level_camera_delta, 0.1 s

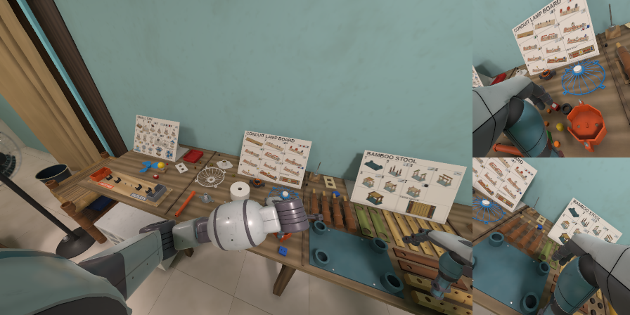R 554 530 187, 1 100 0, 34 0 94, 119, tips 21 -14 152, 30 130 154, 6 130 154. L 165 628 386, 1 100 0, 15 0 -99, 106, tips 21 5 153, 34 -121 155, 9 -121 154. Base. Camera 1551, 0 60 80, 100 0 0

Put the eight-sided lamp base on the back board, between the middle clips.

R500500500t500500500i500500500m500500500 L512498497500497499499t500500501i500500500m500501500 B500500500
